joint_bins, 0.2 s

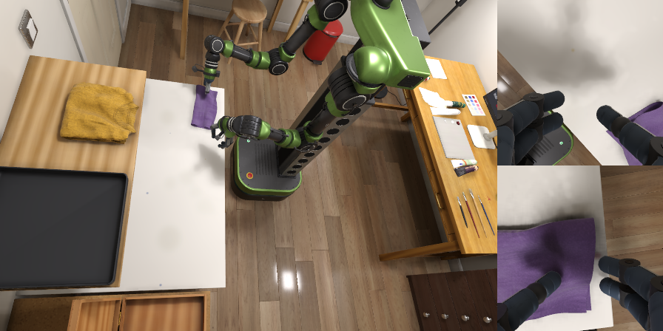R joints -7 10 100 39 -100 110, 517 -102 830, 0 -2 -100, -5 -100 2, 36, tips 0 -27 145, 12 26 147, -12 26 147. L joints 11 -7 130 32 -86 133, 470 233 905, 18 1 -98, 73 -67 13, 31, tips 0 25 146, 12 -23 147, -12 -23 146. Torso joints 593. Base. Camera 644 854 2041, -24 -40 -89, -97 3 25

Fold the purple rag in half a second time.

127 127 126 128 131 127 74 128 128 128 128 128 128 128 128 128 128 128 128 128 128 128 63 128 128 128 128 128 128 128 128 128 128 128 128 128
